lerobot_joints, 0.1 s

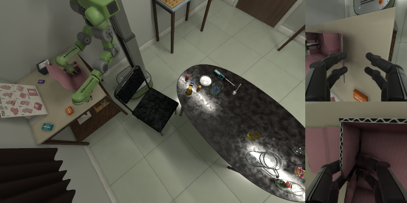R joints -17 -8 72 34 29 -125 -35, 518 -131 15, 3 -26 -97, -5 96 -26, 0, tips 18 -7 146, 18 5 144, -18 4 144, -18 -7 146. L joints 27 4 74 20 95 -149 -48, 513 273 95, -2 -59 -81, 3 81 -59, 40, tips 19 28 147, 18 -28 146, -18 -27 147, -18 28 147. Torso joints 654. Base. Camera 209 1085 1092, -12 -34 -93, -79 60 -13
{"right_j1.pos": -16.8, "right_j2.pos": -8.4, "right_j3.pos": 72.1, "right_j4.pos": 34.3, "right_j5.pos": 28.8, "right_j6.pos": -125.1, "right_j7.pos": -35.1, "right_grip.pos": 0, "right_thumb_x.pos": 18.4, "right_thumb_y.pos": -7.1, "right_thumb_z.pos": 145.8, "right_index_x.pos": 18.4, "right_index_y.pos": 4.8, "right_index_z.pos": 143.9, "right_middle_x.pos": -18.4, "right_middle_y.pos": 4.3, "right_middle_z.pos": 144.2, "right_ring_x.pos": -18.4, "right_ring_y.pos": -7.4, "right_ring_z.pos": 146.3, "left_j1.pos": 26.9, "left_j2.pos": 4.1, "left_j3.pos": 74.0, "left_j4.pos": 19.8, "left_j5.pos": 95.1, "left_j6.pos": -149.1, "left_j7.pos": -48.3, "left_grip.pos": 32, "left_thumb_x.pos": 18.6, "left_thumb_y.pos": 28.3, "left_thumb_z.pos": 146.9, "left_index_x.pos": 18.4, "left_index_y.pos": -27.8, "left_index_z.pos": 146.5, "left_middle_x.pos": -18.4, "left_middle_y.pos": -27.4, "left_middle_z.pos": 146.7, "left_ring_x.pos": -18.4, "left_ring_y.pos": 28.1, "left_ring_z.pos": 146.7, "t1.pos": 654.2, "forward.pos": 0.0, "left.pos": 0.0, "turn_left.pos": 0.0}

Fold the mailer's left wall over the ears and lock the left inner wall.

{"right_j1.pos": -16.6, "right_j2.pos": -8.2, "right_j3.pos": 71.2, "right_j4.pos": 34.0, "right_j5.pos": 28.8, "right_j6.pos": -124.4, "right_j7.pos": -35.6, "right_grip.pos": 0, "right_thumb_x.pos": 18.6, "right_thumb_y.pos": 22.1, "right_thumb_z.pos": 126.5, "right_index_x.pos": 18.4, "right_index_y.pos": -31.3, "right_index_z.pos": 118.8, "right_middle_x.pos": -18.4, "right_middle_y.pos": -32.9, "right_middle_z.pos": 116.9, "right_ring_x.pos": -18.4, "right_ring_y.pos": 35.5, "right_ring_z.pos": 113.3, "left_j1.pos": 27.0, "left_j2.pos": 4.4, "left_j3.pos": 67.2, "left_j4.pos": 23.8, "left_j5.pos": 91.5, "left_j6.pos": -144.7, "left_j7.pos": -53.3, "left_grip.pos": 32, "left_thumb_x.pos": 18.6, "left_thumb_y.pos": 27.5, "left_thumb_z.pos": 147.0, "left_index_x.pos": 18.4, "left_index_y.pos": -28.5, "left_index_z.pos": 146.6, "left_middle_x.pos": -18.4, "left_middle_y.pos": -27.7, "left_middle_z.pos": 146.8, "left_ring_x.pos": -18.4, "left_ring_y.pos": 28.2, "left_ring_z.pos": 146.7, "t1.pos": 653.8, "forward.pos": 0.0, "left.pos": 0.1, "turn_left.pos": 0.0}
